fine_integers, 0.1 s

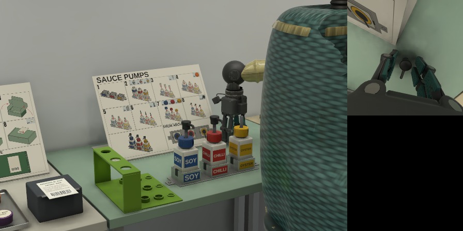R 749 -226 27, 0 0 -100, 20 -98 0, 46. Camera -858 918 660, 84 -47 -27, -49 -87 -1
74941,-22627,2728,31238,3151,45,4567

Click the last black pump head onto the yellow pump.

74959,-22682,2389,31234,3201,79,4568
